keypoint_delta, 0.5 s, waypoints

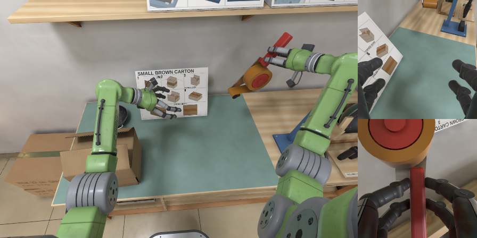R 362 387 612, -42 38 82, -86 -44 -24, 15, tips 18 -15 146, 18 16 146, -18 16 145, -18 -15 145. L -38 537 505, 75 57 34, 41 0 -91, 104, tips 18 60 146, 18 -60 146, -18 -60 147, -18 60 146. Base. Head -4 52. Camera 1594, 0 79 61, 100 0 0

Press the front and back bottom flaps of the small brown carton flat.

R501499499487494497511506504t500533479i500454467m500455468r500544469 L500500500502500495499500503i500500500m500499500r500500500 B461626478
